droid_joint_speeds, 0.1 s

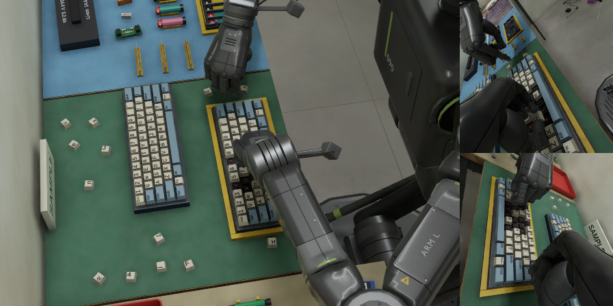R joints 105 64 -106 135 80 -46 14, 350 -136 74, 0 0 -100, 50 87 0, 0, tips 21 44 80, 17 48 124, 6 44 74, -10 41 66, -23 39 60. L joints 82 47 -86 126 88 -54 -13, 328 49 48, 0 0 -100, -1 100 0, 4, tips 17 -32 107, 18 -59 108, 7 -43 72, -10 -41 64, -22 -39 58. Torso joints 261. Base. Camera 499 738 1115, -9 -57 -82, -99 17 -1

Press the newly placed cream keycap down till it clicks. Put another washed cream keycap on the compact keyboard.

[0.00, 0.00, 0.00, 0.00, 0.00, 0.00, 0.00, 1.00, 0.000, 0.000, 0.000, 0.000, 0.000, 0.000, 0.000, 0.000, 0.000, 0.000, 0.000, 0.000, 0.000, 0.000, 0.000, 0.04, 0.00, -0.06, -0.01, 0.00, 0.05, 0.00, 0.97, 0.000, 0.000, 0.000, 0.000, 0.000, 0.000, 0.000, 0.000, 0.000, 0.000, 0.000, 0.000, 0.000, 0.000, 0.000, 0.000, 0.000, 0.000, 0.00]
